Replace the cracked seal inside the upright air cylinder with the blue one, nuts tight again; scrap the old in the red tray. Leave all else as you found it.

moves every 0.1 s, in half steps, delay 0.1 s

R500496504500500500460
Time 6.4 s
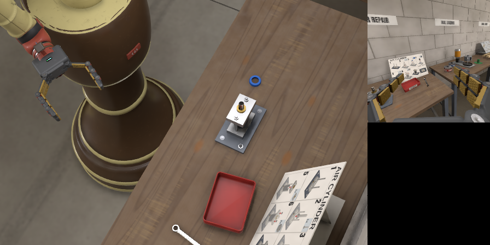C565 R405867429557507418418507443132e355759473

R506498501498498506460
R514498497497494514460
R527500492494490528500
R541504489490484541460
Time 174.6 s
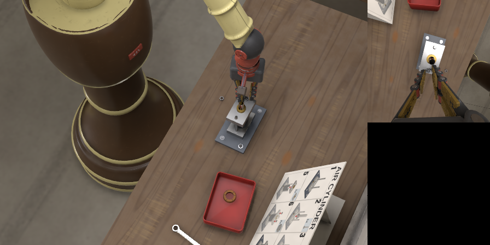C565 R520910456500600500401500513019e465757489

R498496500500522498500
R500496498500568498500
R502496496500604500500
R502496494500622500500
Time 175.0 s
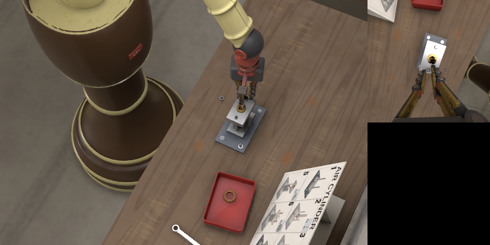C565 R521910456501600500403500524013e465757489

R501496494500624500500
R499496492498624500500
R497496492498620500515
R497496494500596500506
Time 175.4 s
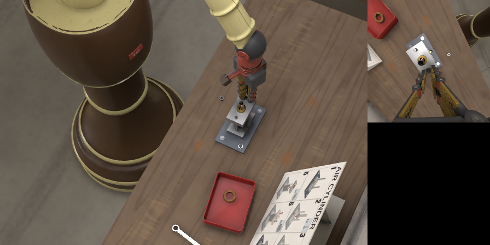C565 R522910455500600500466500594013e466757488

R494496498500562500500
R494496499500518500500
R494496501498478500500
R494496503498432500500
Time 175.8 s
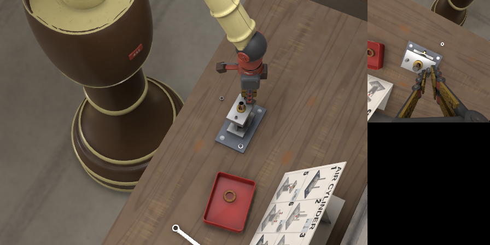C565 R522910454500600500499500600017e466757488

R495498508500396500500
R495498508500380500500
R494498505500376500500
R492496503500376500500
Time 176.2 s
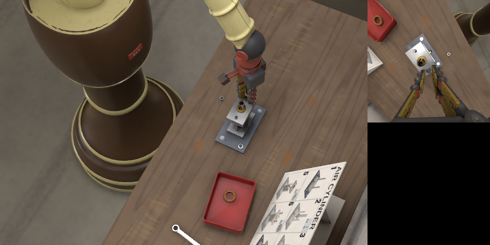C565 R522910455501600500441500581019e466757488

R490496503500382502491
R492496501500406500500
R494496501500440500500
R496496500500484500500
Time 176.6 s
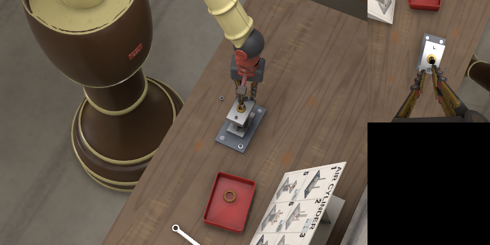C565 R520910456500600500401500512019e465757489

R498498500500522500500
R502498498500568500500
R502498498500604500500
R502498496500620498500
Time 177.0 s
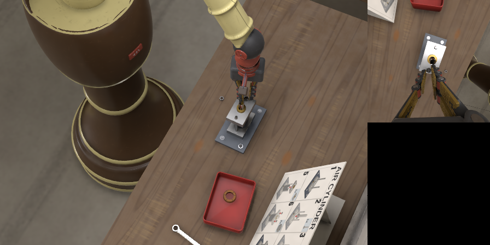C565 R521910456500600500403500524014e466757489

R502498496500624498496
R501498494500624500500
R499498494500618500514
R496498496500594500505
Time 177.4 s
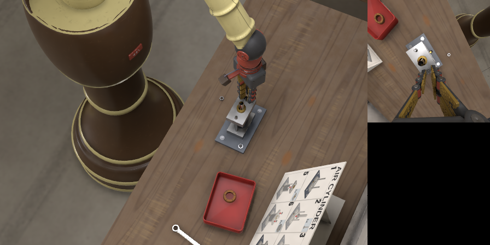C565 R522910455500600500467500594014e466757488

R496498498500560498500
R496498500500516500500
R496496502500478500500
R498496504498432500500
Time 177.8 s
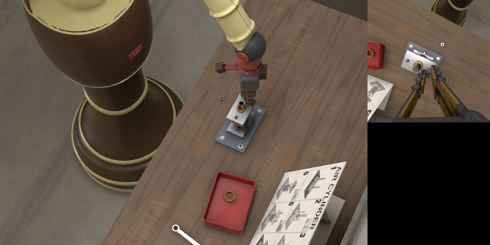C565 R522910454500600500501500600017e466757488

R498496506500396500500
R495496508500380500500
R494496503500376500500
R490496503500376500500
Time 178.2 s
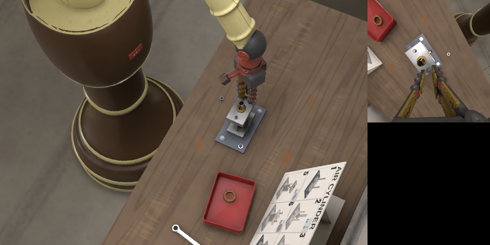C565 R522910455500600500441500581019e466757488

R490496501500382500491
R492496501500406500500
R494498501500436500500
R496498502500468500500
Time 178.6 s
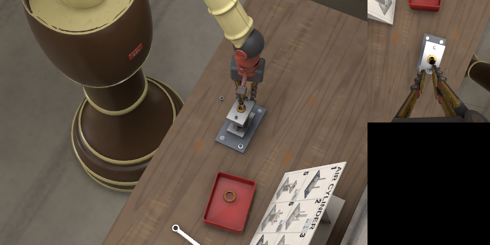C565 R520910456500600500401500513019e466756489

hold
hold
hold
hold
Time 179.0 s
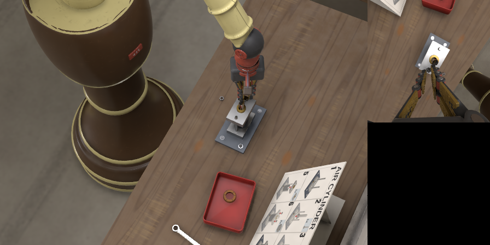C565 R520910456500600500400500498013e466756489

hold
R498496498500514498500
R500496498500534498500
R502496496500572500500
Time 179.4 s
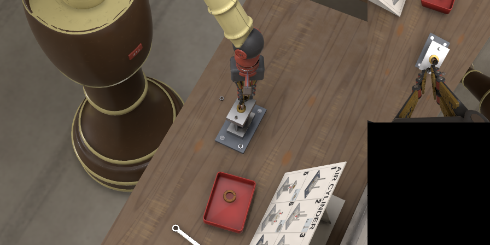C565 R520910456500600500400500502013e466756489

R502496496500604500500
R502496494500622500500
R501496494498626498500
R499496494498626498500
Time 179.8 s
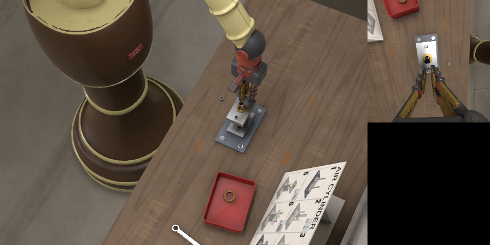C565 R521910456500600500422500562013e466757488

R499496494500620500506
R497496494500596500500
R494496496500562500500
R494496499500518500500
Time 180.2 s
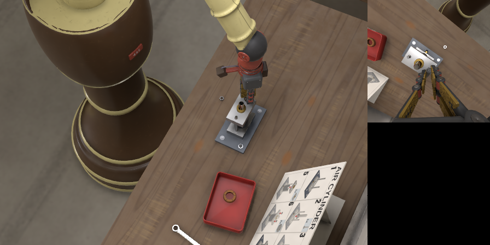C565 R522910454500600500491500600013e466757488

R498496502500478500500
R500496504500432500500
R498498506500398500500
R494498505500380500500
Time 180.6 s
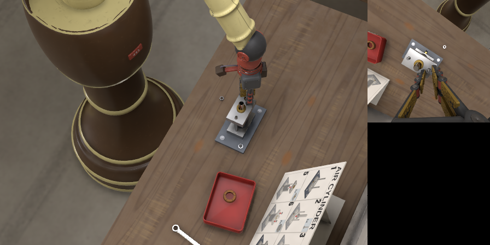C565 R522910454500600500479500598019e466757488

R492496505500376500500
R492494503500376500500
R492496503500382500492
R492498501500408500500
